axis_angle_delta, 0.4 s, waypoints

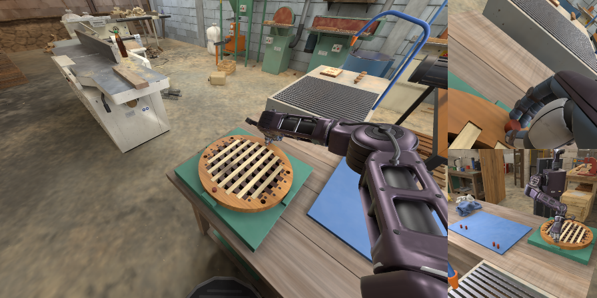R 650 -188 79, 11 3 -99, 73 -68 6, 10, tips 12 26 105, 20 49 105, 6 48 105, -8 34 51, -18 34 46. Base. Camera 134 -1 538, 71 1 -70, 2 -100 0

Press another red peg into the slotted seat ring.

position: 0.0 0.0 0.3; gripper: 0.0; thumb: 0.0 0.4 -0.1; index: 0.0 -0.3 0.0; middle: 0.0 -0.3 -0.1; ring: -0.1 0.1 -0.1; little: 0.0 0.1 0.0
base: 0.0 0.0 0.0
